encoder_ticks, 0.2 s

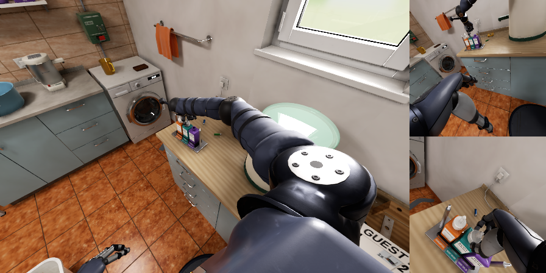R joints 69 35 -91 44 46 -65 99, 680 -463 156, 6 2 -100, 31 -95 0, 16, tips 13 24 125, 18 65 125, 6 44 69, -10 41 62, -21 40 56. L joints -21 14 0 126 53 -80 -33, 303 120 147, -18 -29 -94, -66 74 -10, 96, tips 15 12 123, 21 -106 124, 4 -106 125, -13 -107 122, -28 -104 102. Torso joints 924. Base. Head -44 47. Camera 108 -56 776, 49 -47 -73, -69 -72 0
2831,2448,1017,2548,2576,1310,3176,16,13,24,125,18,65,125,6,44,69,-10,41,62,-21,40,56,1812,2209,2043,3479,2653,1143,1678,96,15,12,123,21,-106,124,4,-106,125,-13,-107,122,-28,-104,102,924,0,0,2048,1548,2583

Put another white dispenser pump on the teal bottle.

2831,2448,1018,2548,2577,1308,3176,2,15,24,124,14,67,125,6,44,69,-10,41,62,-21,40,56,1812,2209,2043,3479,2653,1144,1678,96,15,12,123,21,-106,124,4,-106,125,-13,-107,122,-28,-104,102,925,0,0,2048,1549,2583
